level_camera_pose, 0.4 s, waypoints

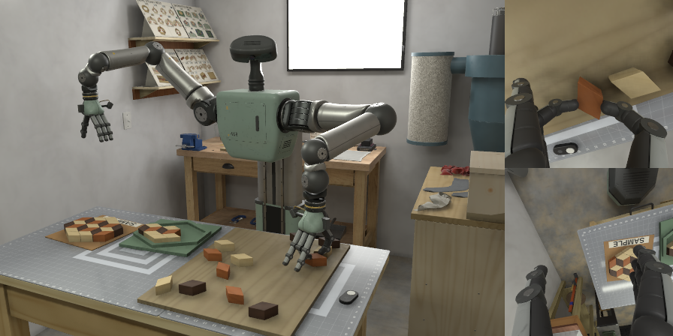R -647 297 1845, 0 100 0, 81 0 -58, 126, tips 0 -75 145, 23 74 147, 0 74 147, -23 74 147. L 169 571 1242, 0 100 -1, 81 0 59, 29, tips 0 26 129, 23 -91 138, 0 -22 130, -23 -87 141. Base. Camera 1570, -1 23 97, 100 2 0
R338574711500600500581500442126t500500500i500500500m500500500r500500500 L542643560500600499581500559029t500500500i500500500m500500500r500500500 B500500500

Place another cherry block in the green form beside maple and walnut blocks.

L539633562500600499585500552014t500497499i500499499m500505499r500494497
